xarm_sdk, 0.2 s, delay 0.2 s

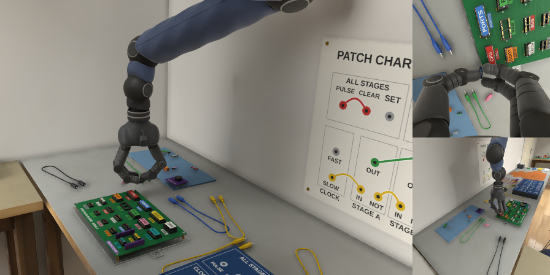R 622 -263 54, 1 0 -100, -45 89 -1, 1, tips 0 -13 159, 15 11 160, -15 11 161. Camera -346 -635 507, 94 18 -30, 20 -98 4
arm.set_servo_cartesian([621.9, -263.5, 54.4, -179.6, 0.4, -153.4])
arm.set_gripper_position(6)
arm.move_thumb(0.0, -12.9, 159.0)
arm.move_index(15.2, 10.7, 160.3)
arm.move_middle(-15.2, 10.7, 160.5)

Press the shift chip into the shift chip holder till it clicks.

arm.set_servo_cartesian([512.2, -285.5, 48.5, -179.8, 0.0, -142.1])
arm.set_gripper_position(0)
arm.move_thumb(0.0, -3.0, 152.9)
arm.move_index(15.2, 2.7, 156.2)
arm.move_middle(-15.2, 2.7, 155.6)
